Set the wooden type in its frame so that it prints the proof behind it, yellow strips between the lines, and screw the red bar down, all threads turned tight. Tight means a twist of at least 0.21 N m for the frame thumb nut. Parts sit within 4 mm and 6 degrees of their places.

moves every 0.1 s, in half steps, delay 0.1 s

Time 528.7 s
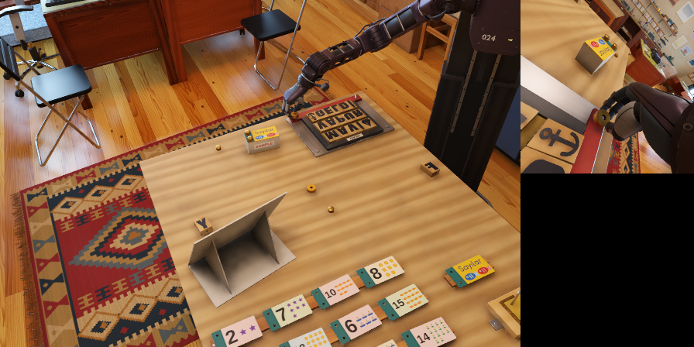C545 R514749574499600500405499470006t500533600i519553605m504549603r491536547l482535543e592705622

Rt519527485i498480491m499485492
Rt515527485i498482492m498488493
Rt515526485i496481492m499487493
Rt511519489i493482493m500486493
Ri495481492
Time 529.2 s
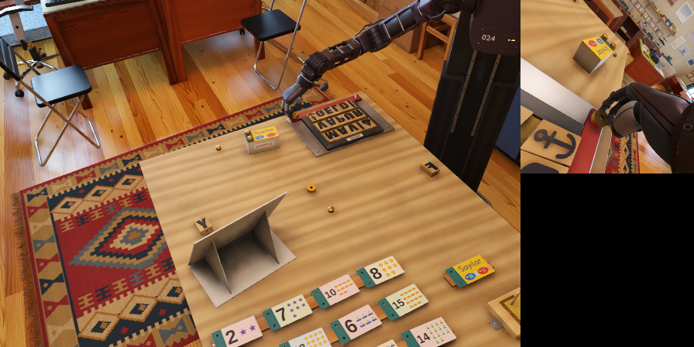C545 R513749575499600500405499470000t504543597i520551604m502547602r491536547l482535543e592704622

Ri497480492
R508502497t512518488i494480491m499483491
Rt510516490i492482492m497484492
Rt509504498i497490496m498493496r500500502l500500501
Rt506483505i498504500m500508501r500499503l501498505
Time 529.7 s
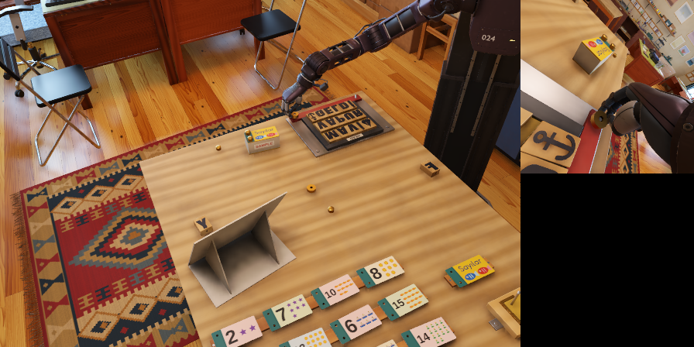C545 R513749575499600500404499470000t505545597i521549605m506548604r491536547l482535543e592704622

Rt506471506i500512500m500515502r500499506l500498504
Rt507467507i500513500m500515502r500499504l501498506
Rt510464507
Rt513467506i500504500m499503500r500500502
Rt515476502
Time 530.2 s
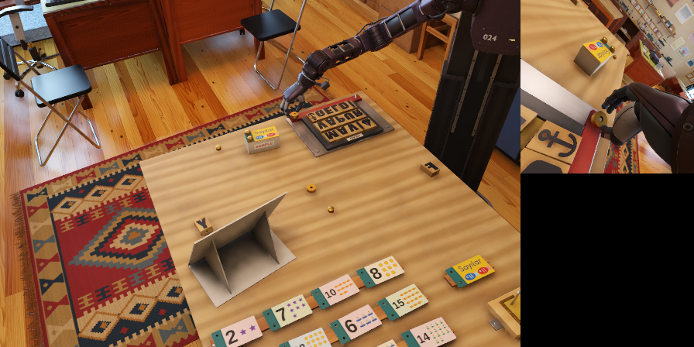C545 R515748574499600500405499470034t509516603i520563605m506563606r492535552l482532549e592704622

R496508502500496498500t503500501i500499500r500500502
R500504502500484498500t498510500
R504502500500472500500t495513501m500499499
R502502500500460500500r500499501
R498502502500452498500t499504500
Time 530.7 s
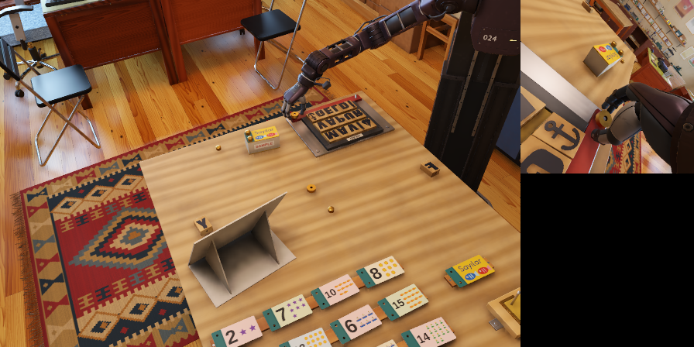C545 R515749573499600500409500459037t514512604i520562605m505563606r492535554l482532550e591702624

R498502504500450498500
R498504504500448500500
R498504504498448500500
R498502504498448500500
R498502504500448500500
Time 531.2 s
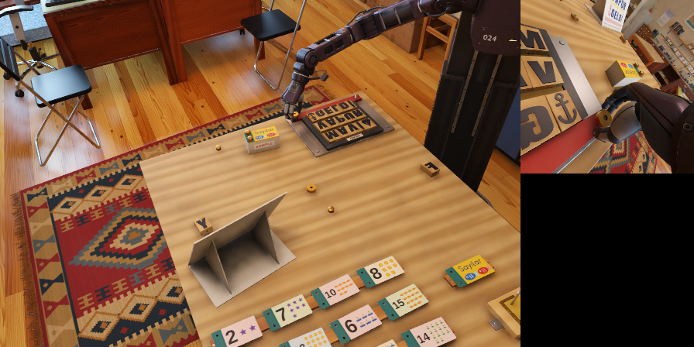C545 R515749574500600500441500419033t513516604i520562605m505562605r492534555l482532550e585694626

R496502504500454500500
R496502504500464500500
R498502504500474500500
hold
hold
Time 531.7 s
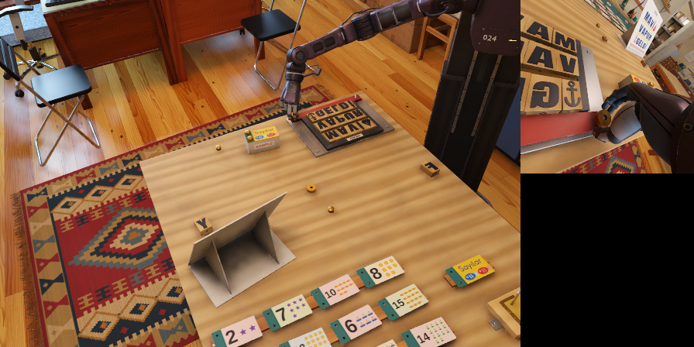C545 R515749574500600500471500404033t513516604i520562605m505562605r492534555l482532550e579692621

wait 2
Rt499504500i500496500m500495500
hold
Ri500495500
Rt500504500i500495500m500495500
Rm500495500
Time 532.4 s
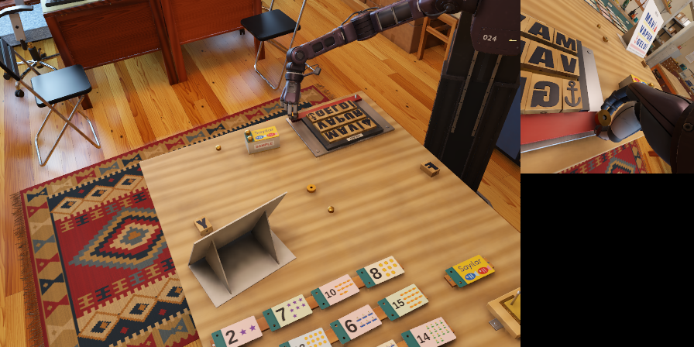C545 R515749574500600500471500404025t512520604i520558605m505558605r492534555l482532550e579692621

Rt500504500i500501500m501500500
Rt501506499i499496499m500497499
Rt502521493i498489496m500489495r500500498l500501498
Rt504533484i498481493m499482491l500500498
Rt505536482i498479492m499480490r500500497
R500502502500506500500t505536482i497479492l501500498
R502502502500518500500r500500498
